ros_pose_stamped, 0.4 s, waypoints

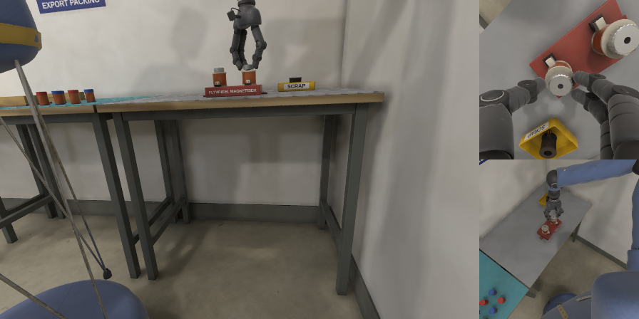R 754 -191 911, 1 0 -100, 19 98 1, 41, tips 0 -32 177, 15 31 179, -15 31 178. Base. Camera 12 -720 845, 74 60 -31, 61 -79 -5
pose: {position: {x: 0.7536, y: -0.1911, z: 0.9106}, orientation: {x: 0.094, y: 0.996, z: 0.002, w: 0.003}}
gripper: {position: 0.0409}
thumb: {thumb_x: 0.0000, thumb_y: -0.0322, thumb_z: 0.1767}
index: {index_x: 0.0152, index_y: 0.0314, index_z: 0.1786}
middle: {middle_x: -0.0152, middle_y: 0.0308, middle_z: 0.1780}
base: {forward: 0.0000, left: 0.0000, turn_left: 0.000}

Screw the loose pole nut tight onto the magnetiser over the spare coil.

pose: {position: {x: 0.7549, y: -0.1907, z: 0.9107}, orientation: {x: -0.270, y: 0.963, z: 0.001, w: 0.003}}
gripper: {position: 0.0411}
thumb: {thumb_x: 0.0000, thumb_y: -0.0323, thumb_z: 0.1767}
index: {index_x: 0.0152, index_y: 0.0320, index_z: 0.1786}
middle: {middle_x: -0.0152, middle_y: 0.0313, middle_z: 0.1780}
base: {forward: 0.0000, left: -0.0001, turn_left: 0.000}
